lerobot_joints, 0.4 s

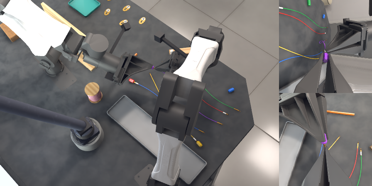R joints 28 20 94 70 52 83, 296 -18 125, -35 52 -78, 84 54 -1, 2. L joints 61 -22 159 -23 93 -109, 279 10 127, 49 -77 -40, -9 -50 86, 11. Camera -44 -473 1073, 22 40 -89, 77 -64 -9
{"right_j1.pos": 27.8, "right_j2.pos": 20.4, "right_j3.pos": 94.3, "right_j4.pos": 69.9, "right_j5.pos": 51.7, "right_j6.pos": 83.3, "right_grip.pos": 3, "left_j1.pos": 60.9, "left_j2.pos": -21.7, "left_j3.pos": 158.9, "left_j4.pos": -23.4, "left_j5.pos": 92.9, "left_j6.pos": -109.0, "left_grip.pos": 14}

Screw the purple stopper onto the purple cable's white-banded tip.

{"right_j1.pos": 27.8, "right_j2.pos": 20.4, "right_j3.pos": 94.3, "right_j4.pos": 69.9, "right_j5.pos": 51.6, "right_j6.pos": 83.3, "right_grip.pos": 0, "left_j1.pos": 60.7, "left_j2.pos": -21.6, "left_j3.pos": 159.5, "left_j4.pos": -24.2, "left_j5.pos": 92.6, "left_j6.pos": -111.9, "left_grip.pos": 34}
